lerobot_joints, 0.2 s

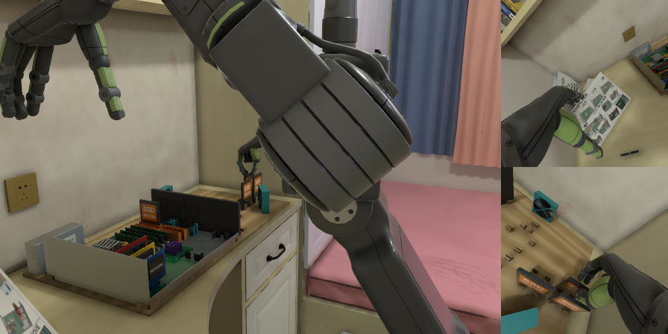R joints 79 94 -108 79 107 -25 -14, 383 -635 117, 0 1 -100, 98 -18 0, 15, tips 15 32 124, 24 62 125, 7 62 125, -10 40 66, -21 39 60. L joints 89 104 -40 120 104 -96 21, 283 427 474, 0 -2 -100, -100 0 0, 96, tips 15 12 123, 21 -106 124, 4 -106 125, -13 -107 122, -28 -104 102. Torso joints 458. Base. Camera -54 852 531, 27 -93 -25, -96 -28 -1
{"right_j1.pos": 79.1, "right_j2.pos": 94.0, "right_j3.pos": -108.3, "right_j4.pos": 78.9, "right_j5.pos": 106.9, "right_j6.pos": -25.3, "right_j7.pos": -14.0, "right_grip.pos": 16, "right_thumb_x.pos": 14.8, "right_thumb_y.pos": 31.6, "right_thumb_z.pos": 124.2, "right_index_x.pos": 23.9, "right_index_y.pos": 61.7, "right_index_z.pos": 125.2, "right_middle_x.pos": 6.6, "right_middle_y.pos": 61.8, "right_middle_z.pos": 124.9, "right_ring_x.pos": -9.8, "right_ring_y.pos": 40.4, "right_ring_z.pos": 65.6, "right_little_x.pos": -21.5, "right_little_y.pos": 38.8, "right_little_z.pos": 59.8, "left_j1.pos": 88.5, "left_j2.pos": 104.0, "left_j3.pos": -40.3, "left_j4.pos": 120.0, "left_j5.pos": 104.1, "left_j6.pos": -95.6, "left_j7.pos": 21.3, "left_grip.pos": 100, "left_thumb_x.pos": 15.1, "left_thumb_y.pos": 12.0, "left_thumb_z.pos": 123.1, "left_index_x.pos": 21.1, "left_index_y.pos": -105.7, "left_index_z.pos": 124.2, "left_middle_x.pos": 4.0, "left_middle_y.pos": -106.2, "left_middle_z.pos": 125.3, "left_ring_x.pos": -12.5, "left_ring_y.pos": -106.9, "left_ring_z.pos": 121.5, "left_little_x.pos": -28.1, "left_little_y.pos": -104.4, "left_little_z.pos": 102.2, "t1.pos": 457.7, "forward.pos": 0.0, "left.pos": 0.0, "turn_left.pos": 0.0}

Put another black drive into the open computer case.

{"right_j1.pos": 78.5, "right_j2.pos": 93.4, "right_j3.pos": -109.0, "right_j4.pos": 78.3, "right_j5.pos": 108.2, "right_j6.pos": -24.1, "right_j7.pos": -15.0, "right_grip.pos": 16, "right_thumb_x.pos": 14.6, "right_thumb_y.pos": 31.8, "right_thumb_z.pos": 123.9, "right_index_x.pos": 24.1, "right_index_y.pos": 61.6, "right_index_z.pos": 125.3, "right_middle_x.pos": 6.6, "right_middle_y.pos": 61.9, "right_middle_z.pos": 124.9, "right_ring_x.pos": -9.9, "right_ring_y.pos": 40.5, "right_ring_z.pos": 65.8, "right_little_x.pos": -20.8, "right_little_y.pos": 38.9, "right_little_z.pos": 59.3, "left_j1.pos": 88.5, "left_j2.pos": 104.0, "left_j3.pos": -40.3, "left_j4.pos": 120.0, "left_j5.pos": 104.1, "left_j6.pos": -95.6, "left_j7.pos": 21.3, "left_grip.pos": 100, "left_thumb_x.pos": 15.1, "left_thumb_y.pos": 12.0, "left_thumb_z.pos": 123.1, "left_index_x.pos": 21.1, "left_index_y.pos": -105.6, "left_index_z.pos": 124.2, "left_middle_x.pos": 4.0, "left_middle_y.pos": -106.2, "left_middle_z.pos": 125.3, "left_ring_x.pos": -12.5, "left_ring_y.pos": -106.9, "left_ring_z.pos": 121.5, "left_little_x.pos": -28.1, "left_little_y.pos": -104.4, "left_little_z.pos": 102.2, "t1.pos": 457.7, "forward.pos": 0.1, "left.pos": 0.0, "turn_left.pos": 0.0}
